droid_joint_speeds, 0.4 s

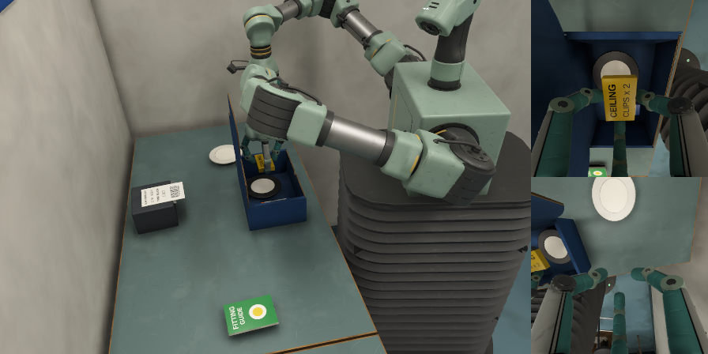R joints 131 53 -121 108 -100 104 -45, 443 -306 189, 0 0 -100, -49 -87 0, 40, tips 0 -28 147, 24 14 147, -24 14 147. L joints 112 -2 -106 90 -94 88 -78, 439 -92 116, 0 0 -100, -74 -68 0, 49, tips 0 33 146, 28 -16 146, -28 -16 146. Torso joints 215. Base. Camera 348 885 796, 8 -80 -60, -100 -4 -7

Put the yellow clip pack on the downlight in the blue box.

[0.00, 0.00, 0.00, 0.00, 0.00, 0.00, 0.00, 0.72, 0.000, 0.000, 0.000, 0.000, 0.000, 0.000, 0.000, 0.000, 0.000, -0.22, -0.03, -0.12, 0.04, -0.16, -0.19, 0.17, 0.76, 0.000, 0.000, 0.000, 0.000, 0.000, 0.000, 0.000, 0.000, 0.000, 0.000, 0.000, 0.000, 0.000]
